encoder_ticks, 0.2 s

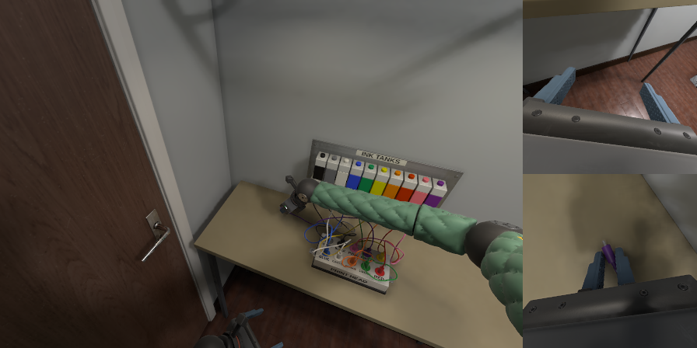R joints 57 32 -84 84 57 -47 11, 859 -65 868, 34 35 -87, 72 -70 0, 18. L joints -23 22 -29 119 -140 34 -40, 417 -6 813, 48 -72 -50, -83 -56 0, 100. Torso joints 904. Base. Camera 145 3 1673, 76 3 -65, 4 -100 0
2694,2418,1093,3004,2700,1518,2169,18,1788,2298,1716,3398,454,2434,1597,100,904,0,0,2048

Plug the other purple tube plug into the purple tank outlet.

2694,2418,1093,3004,2700,1518,2169,0,1788,2298,1716,3398,454,2434,1597,100,904,0,0,2048
